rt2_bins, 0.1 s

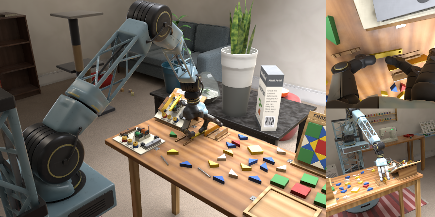R 829 116 14, 14 -4 -99, 95 -27 14, 22, tips 0 -24 158, 30 125 157, 0 22 160, -30 125 157. Base. Camera -212 -713 754, 64 65 -41, 71 -71 -2

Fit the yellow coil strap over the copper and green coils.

0 122 128 128 128 128 128 213 128 128 128 128 128 128 128 128 128 128 128 128 128 128 128
